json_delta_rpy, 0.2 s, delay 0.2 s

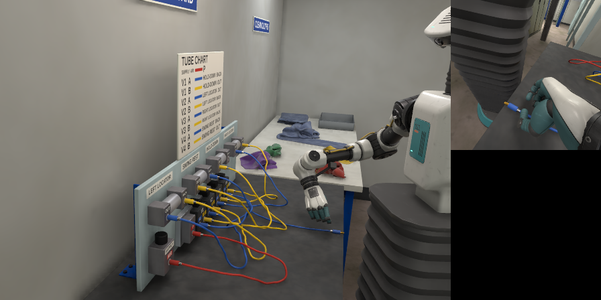R 198 -306 885, -44 6 -90, 14 99 0, 10, tips 18 29 106, 18 65 107, 6 43 74, -10 40 66, -21 39 60. Base. Camera 596 1033 1510, -1 -96 -26, -100 0 3

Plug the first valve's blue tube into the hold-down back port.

{"arm": {"position": {"x": -2.4, "y": 1.2, "z": -8.3}}}
